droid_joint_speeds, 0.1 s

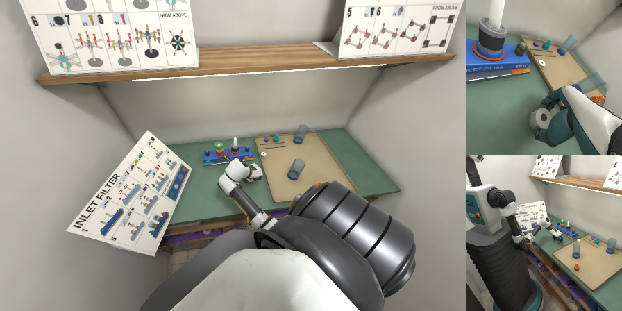R joints -5 8 101 -29 -94 86, 332 -381 27, 0 0 -100, 4 -100 0, 34, tips 15 20 124, 24 69 125, 6 70 125, -10 41 64, -21 39 58. Torso joints 442. Base. Head -38 50. Camera 51 -51 720, 51 -39 -77, -62 -79 0

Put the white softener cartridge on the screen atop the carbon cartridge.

[0.03, 0.04, 0.26, 0.03, -0.26, -0.14, 0.80, 0.009, 0.010, -0.001, -0.007, -0.017, -0.003, 0.000, -0.012, -0.002, 0.000, 0.000, -0.012, 0.000, 0.000, 0.000, 0.000, 0.000, 0.000, 0.00, 0.00, 0.00]
